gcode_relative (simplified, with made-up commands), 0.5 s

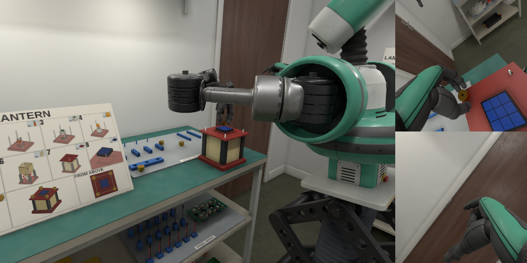R 564 -382 330, 65 0 -76, 76 -1 65, 72, tips 16 -12 123, 15 106 123, 6 44 74, -10 40 66, -21 39 59. L 501 20 159, 0 1 -100, -8 100 1, 29, tips 16 -25 125, 24 -69 126, 6 -69 126, -9 -41 59, -22 -41 52. Base. Camera -177 728 416, 74 -61 -30, -63 -78 4

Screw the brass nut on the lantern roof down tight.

T1 G91 G1 X0.0 Y0.0 Z0.0 A0.0 B0.0 C0.0 S71.7
T2 G91 G1 X-1.2 Y-0.5 Z-0.6 A0.7 B0.3 C49.9 S28.6
T2 M100 (index) -1.0 0.2 0.0
T2 M100 (ring) 0.1 0.0 2.3
T2 M100 (little) -0.2 1.0 5.4
